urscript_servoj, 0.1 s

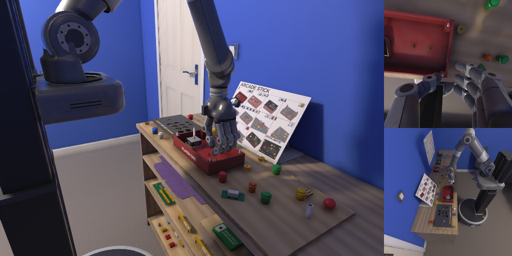R joints -3 37 -20 127 26 23 40, 456 -117 129, 0 -3 -100, 3 -100 3, 29, tips 0 -27 176, 30 26 178, 0 25 179, -30 25 178. Torso joints 870. Base. Camera -5 -688 477, 49 79 -36, 85 -53 1
servoj([-0.0520, 0.6489, -0.3492, 2.2212, 0.4479, 0.3985, 0.6896])
rq_move(206)
set_thumb([0.000, -0.027, 0.176])
set_index([0.030, 0.026, 0.178])
set_middle([0.000, 0.025, 0.179])
set_ring([-0.030, 0.025, 0.178])
set_torso([0.870])
set_base([0.000, 0.000, 0.0000])

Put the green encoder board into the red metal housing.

servoj([-0.0061, 0.6910, -0.4325, 2.1907, 0.5343, 0.4436, 0.8184])
set_thumb([0.000, -0.028, 0.176])
set_index([0.030, 0.026, 0.179])
set_ring([-0.030, 0.025, 0.179])
set_base([0.000, 0.000, -0.0001])
